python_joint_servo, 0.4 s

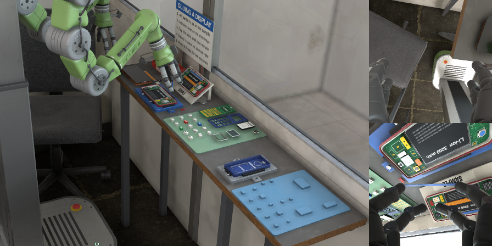R joints -24 -11 27 105 114 129 87, 476 -110 77, 38 -19 -90, 45 89 0, 78, tips 18 -48 146, 18 47 146, -18 16 143, -18 -15 142. L joints 23 -35 60 92 69 -158 142, 352 314 78, 0 0 -100, 12 -99 0, 126, tips 18 74 147, 18 -74 147, -18 -74 147, -18 74 147. Torso joints 735. Base. Camera -405 -1746 961, 43 76 -49, 88 -47 5
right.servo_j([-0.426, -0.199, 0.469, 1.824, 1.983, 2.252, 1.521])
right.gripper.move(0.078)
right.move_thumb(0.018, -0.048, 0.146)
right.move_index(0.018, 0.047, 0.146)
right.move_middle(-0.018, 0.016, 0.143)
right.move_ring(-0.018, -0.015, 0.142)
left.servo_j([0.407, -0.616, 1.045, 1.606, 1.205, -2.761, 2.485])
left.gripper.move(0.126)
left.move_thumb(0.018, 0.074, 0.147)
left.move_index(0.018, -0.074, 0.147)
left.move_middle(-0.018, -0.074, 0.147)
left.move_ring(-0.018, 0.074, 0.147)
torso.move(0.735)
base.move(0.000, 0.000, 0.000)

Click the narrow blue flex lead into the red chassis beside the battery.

right.servo_j([-0.447, -0.235, 0.444, 1.874, 2.150, 2.127, 1.377])
right.gripper.move(0.064)
right.move_thumb(0.018, -0.028, 0.144)
right.move_index(0.018, 0.018, 0.142)
right.move_middle(-0.018, 0.015, 0.142)
right.move_ring(-0.018, -0.014, 0.141)
left.servo_j([0.407, -0.615, 1.044, 1.605, 1.205, -2.761, 2.485])
